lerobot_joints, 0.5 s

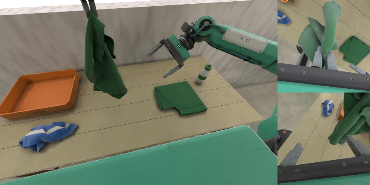R joints 88 66 -79 115 -43 63 -85, 486 -177 365, -12 82 -56, 83 39 39, 110. L joints 118 19 -89 78 115 -105 84, 594 52 509, -1 -1 -100, 37 -93 0, 8. Torso joints 674. Base. Head -12 52. Camera 130 -17 658, 60 -13 -79, -21 -98 0
{"right_j1.pos": 87.6, "right_j2.pos": 66.2, "right_j3.pos": -79.0, "right_j4.pos": 115.1, "right_j5.pos": -42.9, "right_j6.pos": 63.2, "right_j7.pos": -85.4, "right_grip.pos": 100, "left_j1.pos": 118.1, "left_j2.pos": 19.0, "left_j3.pos": -88.7, "left_j4.pos": 77.9, "left_j5.pos": 114.8, "left_j6.pos": -105.0, "left_j7.pos": 84.4, "left_grip.pos": 7, "t1.pos": 674.0, "forward.pos": 0.0, "left.pos": 0.0, "turn_left.pos": 0.0, "pan.pos": -12.0, "tilt.pos": 51.9}

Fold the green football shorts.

{"right_j1.pos": 82.8, "right_j2.pos": 68.9, "right_j3.pos": -77.8, "right_j4.pos": 117.2, "right_j5.pos": -35.6, "right_j6.pos": 49.1, "right_j7.pos": -80.4, "right_grip.pos": 100, "left_j1.pos": 119.0, "left_j2.pos": 19.1, "left_j3.pos": -90.4, "left_j4.pos": 77.6, "left_j5.pos": 115.7, "left_j6.pos": -104.1, "left_j7.pos": 67.0, "left_grip.pos": 8, "t1.pos": 674.5, "forward.pos": 0.1, "left.pos": 0.0, "turn_left.pos": 0.0, "pan.pos": -12.0, "tilt.pos": 51.9}
